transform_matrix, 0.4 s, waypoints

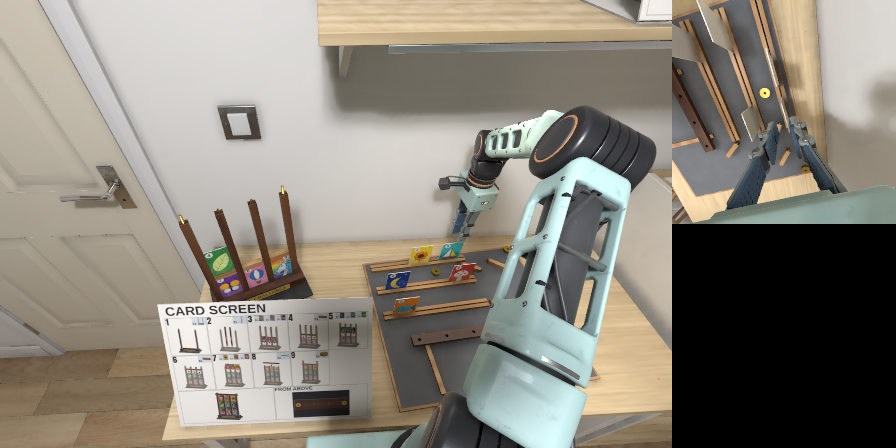R 605 -253 150, 0 0 -100, 100 9 0, 22. Base. Camera 0 131 829, 69 -4 -72, -5 -100 0
matrix: -0.093 0.996 -0.001 0.605 0.996 0.093 -0.004 -0.253 -0.004 -0.002 -1.000 0.150; gripper: 0.022
base: 0.000 0.000 0.000

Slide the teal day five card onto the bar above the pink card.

matrix: -0.093 0.996 0.009 0.608 0.996 0.093 -0.007 -0.254 -0.008 0.008 -1.000 0.107
